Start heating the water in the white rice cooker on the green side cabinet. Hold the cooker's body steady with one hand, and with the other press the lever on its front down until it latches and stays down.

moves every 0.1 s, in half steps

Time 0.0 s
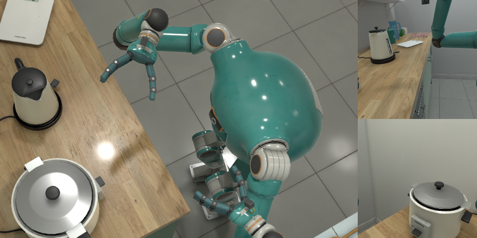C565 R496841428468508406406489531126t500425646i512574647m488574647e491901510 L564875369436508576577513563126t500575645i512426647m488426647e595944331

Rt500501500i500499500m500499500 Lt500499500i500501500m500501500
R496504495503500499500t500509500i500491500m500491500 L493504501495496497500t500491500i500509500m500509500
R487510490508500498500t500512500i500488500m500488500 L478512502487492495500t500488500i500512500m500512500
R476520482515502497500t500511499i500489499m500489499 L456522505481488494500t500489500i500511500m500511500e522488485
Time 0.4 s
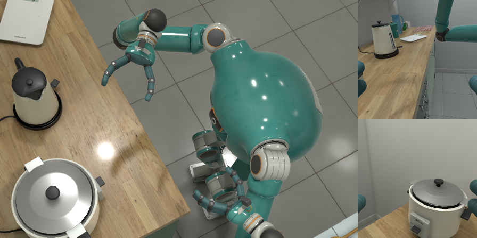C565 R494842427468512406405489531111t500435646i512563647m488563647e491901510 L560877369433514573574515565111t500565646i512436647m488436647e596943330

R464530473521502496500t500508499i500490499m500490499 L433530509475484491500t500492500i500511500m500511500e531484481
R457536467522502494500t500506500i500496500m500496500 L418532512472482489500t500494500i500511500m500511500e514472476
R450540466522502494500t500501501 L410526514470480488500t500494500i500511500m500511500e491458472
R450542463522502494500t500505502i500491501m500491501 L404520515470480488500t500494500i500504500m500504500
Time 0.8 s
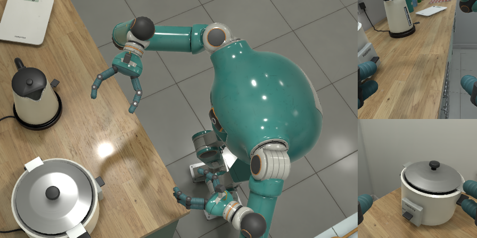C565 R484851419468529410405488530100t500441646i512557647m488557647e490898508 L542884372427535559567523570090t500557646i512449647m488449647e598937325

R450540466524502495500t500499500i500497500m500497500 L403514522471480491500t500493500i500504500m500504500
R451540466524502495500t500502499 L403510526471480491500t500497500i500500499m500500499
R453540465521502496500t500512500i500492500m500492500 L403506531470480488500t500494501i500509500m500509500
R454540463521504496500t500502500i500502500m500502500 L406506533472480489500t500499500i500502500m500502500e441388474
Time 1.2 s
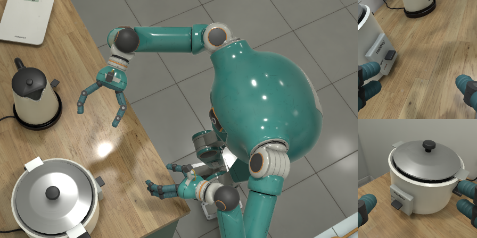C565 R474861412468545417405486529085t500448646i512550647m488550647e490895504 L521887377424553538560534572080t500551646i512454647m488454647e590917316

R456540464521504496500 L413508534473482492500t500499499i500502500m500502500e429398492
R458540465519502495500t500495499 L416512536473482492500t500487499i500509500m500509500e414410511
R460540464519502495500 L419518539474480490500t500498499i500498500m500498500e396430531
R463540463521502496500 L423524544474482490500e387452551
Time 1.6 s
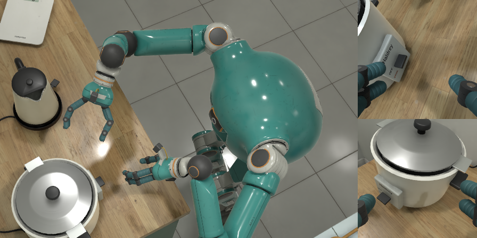C565 R465870404469559426405486528094t500444646i512555647m488555647e490892497 L503891385425565516554545572072t500545646i512456647m488456647e571898319

R467538465521502496500 L433532543472482489500e396460559
R473530471521502496500 L446530539474482490500e418454553
R482520479515502497500 L466522529479486493500e446454539
R492512486510502499500 L483514518484490496500e469464524
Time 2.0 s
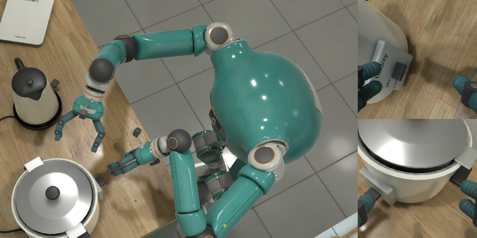C565 R460877398470570435405485527094t500444646i512555647m488555647e490887490 L493897392429571495549554568079t500548645i512452647m488452647e553889329

R497504494 L494506506e490478510
Le499496502
R500500500500500500500 L500500500
hold
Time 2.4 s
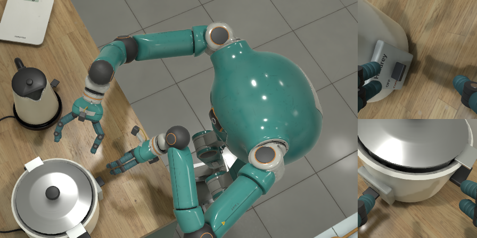C565 R459877398470571436405484527094t500444646i512555647m488555647e491887488 L492897392430571493548555568079t500548645i512452647m488452647e552886331

R499500497 L496502500t500494500i500507500m500507500
R495508488 L490510497t500488500i500512500m500512500
R489516478 L482520495i500511500m500511500
R486524472 L474526493i500506500m500506500
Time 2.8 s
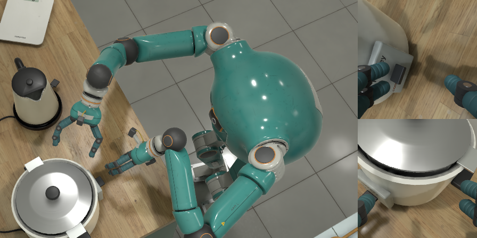C565 R458879394470571436405485527094t500444646i512555647m488555647e491887487 L489900391430571493548555568058t500538645i512463647m488463647e552888331

R485528469 L473526492t500499500i500501500m500501500
R486530472 L474528490t500492499i500507499m500507499
R489530475 L475528491t500499500i500502500m500502500
R490528481 L477524492
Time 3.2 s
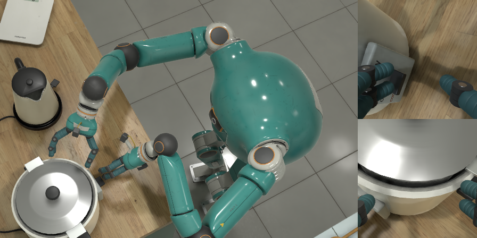C565 R455886389470571436405485527094t500444646i512555647m488555647e492889483 L484906389430571493548555568050t500534645i512466646m488466646e553892330

R493524487 L482522492
R497516494 L490516494i500499500m500499500
R498510499 L495508497
Ri500498500
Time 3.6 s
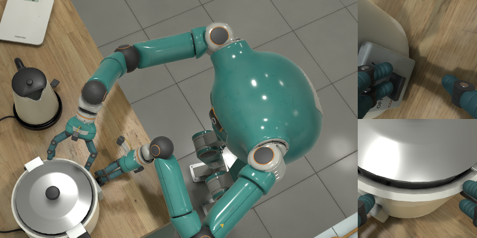C565 R454889387470570436405484527095t500444645i512557647m488555647e492891482 L481909388430571493548555568053t500536645i512465647m488465647e553894330

R498506499 L498502499
Ri500497500
Ri500496500
R498506499 L500502500
R498508499 L500508500
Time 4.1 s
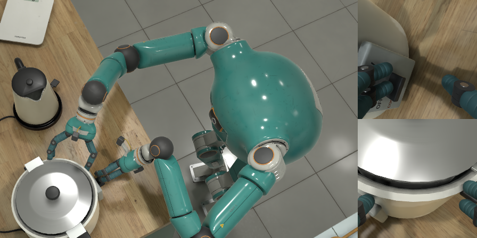C565 R454889387469570436405484527096t500443645i512557646m488555647e492891482 L481909388430571493548555568053t500536645i512465647m488465647e554894330

R500510500i500495501 L500514500
Rt500501500 L498518499
L498520499
R499508497i500493502 L499524497
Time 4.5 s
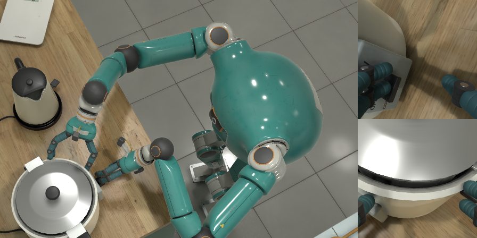C565 R454889388469570436405483528095t500444645i512557646m488555647e492892482 L481912389429570493548556568055t500536645i512465647m488462646e554895329

L497528496
Ri500492502 L498530495m500505500
L497516496m500504500
hold
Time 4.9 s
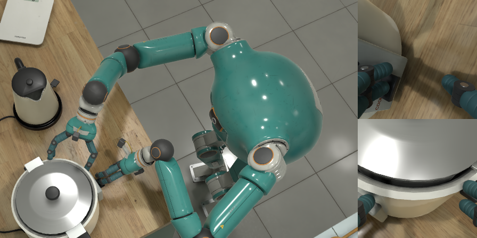C565 R454889388469570436405483528095t500444645i512557646m488555647e492892482 L482915389429570493548556568055t500536645i512465647m488461646e555897329

Ri500492501 Lm500507501
Ri500491501 Lm500508501
L497512498m500509501
Ri500491501 L497508498m500510500
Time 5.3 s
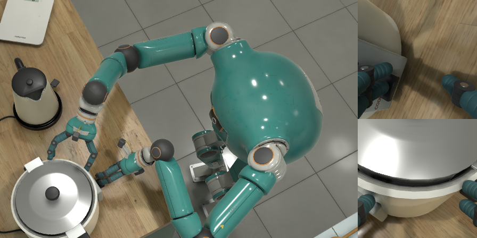C565 R454889388469570436405483528095t500444645i512557647m488555647e492892482 L482915389428569492547557567056t500536645i512465647m488460647e555897329

Ri500491501 L498498499m500511500
Ri500490501 L502484501
L510468503m500510499
R502506501 L516458504t500507500i500493500m500494500
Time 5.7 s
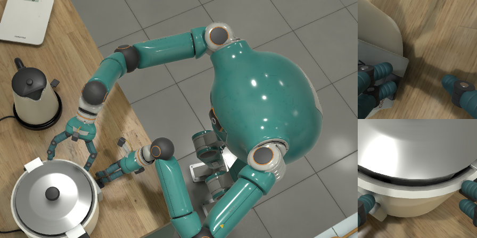C565 R454889387469570436405483528094t500444645i512556646m488555647e492892482 L482912389429570493548555568051t500536645i512465647m488469647e554895329

R503498502 L519460506t500514500i500486500m500482500
R505486507t500493500i500499502m500507500 L523464508t500513500m500482500
R510472515t500489500i500506502m500511500 L526466510
R513464526i500512500 L531466510
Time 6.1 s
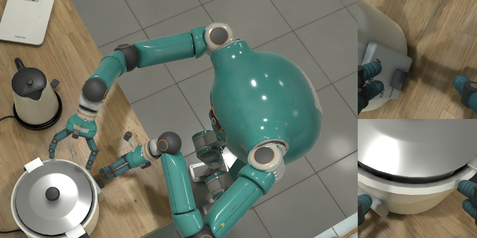C565 R455886389470570436405484528103t500438646i512555648m488561647e492890483 L488903391429571493548555568079t500549645i512452647m488453647e553890330

R515462531i500511499 L531468510e503460499
R516462534i500507498 L528472511e507454495
R516464534 L527476508m500499500e505462498
R514472528 L523482508e504468500
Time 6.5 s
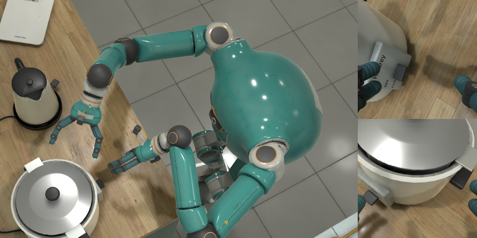C565 R459878397470570436405484527115t500433645i512565647m488566647e491887487 L494896393429570493548555568081t500550645i512452647m488452647e554881330

R509480521 L517488507e505472498
R507488513 L510492503e505482498
Le504494497
hold
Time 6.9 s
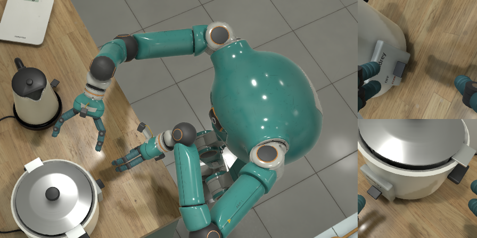C565 R460875400470570436405484527116t500433645i512566647m488566647e491886489 L497894394429570493548555568081t500550645i512452647m488451647e555877329

R500502500 L500502500
R500498500
hold
hold
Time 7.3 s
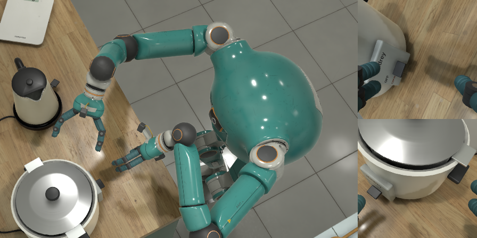C565 R460875400470571436405484527116t500433645i512566647m488566647e491886489 L497894394430571493548555568081t500550645i512452647m488451647e555877329

hold
hold
hold
hold
